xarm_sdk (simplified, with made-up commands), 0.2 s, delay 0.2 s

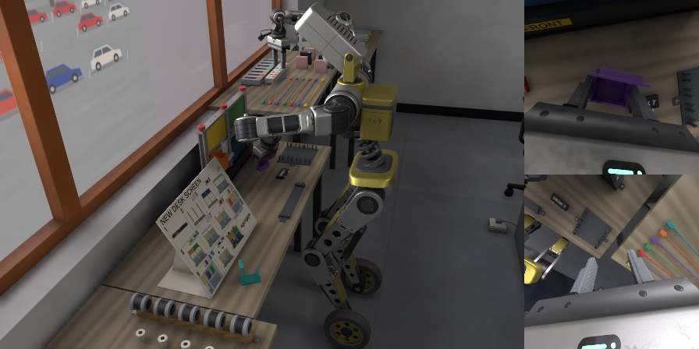R 419 -300 423, 0 0 -100, 79 -62 0, 51. L 405 32 87, 36 -20 -91, -40 -92 4, 57. Base. Camera -246 1697 1055, 31 -81 -50, -94 -34 -4
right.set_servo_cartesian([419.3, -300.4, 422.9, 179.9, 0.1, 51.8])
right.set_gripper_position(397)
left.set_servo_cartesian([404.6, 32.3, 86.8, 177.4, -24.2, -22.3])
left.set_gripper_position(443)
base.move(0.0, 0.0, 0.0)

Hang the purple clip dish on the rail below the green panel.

left.set_servo_cartesian([466.2, -6.5, 130.0, 177.6, -24.3, -6.3])
left.set_gripper_position(406)
